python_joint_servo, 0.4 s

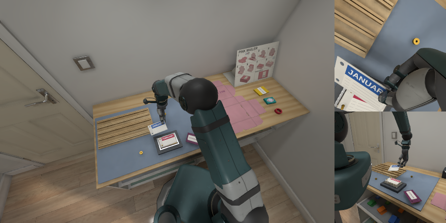R joints -52 51 84 57 21, 337 400 151, -61 -44 -65, 59 30 -75, 0, tips 16 41 124, 21 52 125, 4 52 125. Torso joints 756. Base. Head 26 57. Camera 2 204 875, 48 24 -84, 44 -90 0
arm.servo_j([-0.911, 0.896, 1.474, 0.994, 0.364])
arm.gripper.move(0.000)
arm.move_thumb(0.016, 0.041, 0.124)
arm.move_index(0.021, 0.052, 0.125)
arm.move_middle(0.004, 0.052, 0.125)
torso.move(0.756)
base.move(0.000, 0.000, 0.000)
head.move(0.456, 1.001)

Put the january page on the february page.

arm.servo_j([-0.869, 1.008, 1.363, 1.290, 0.373])
arm.move_thumb(0.017, 0.058, 0.117)
arm.move_index(0.020, 0.042, 0.120)
arm.move_middle(0.004, 0.045, 0.122)
head.move(0.454, 1.000)
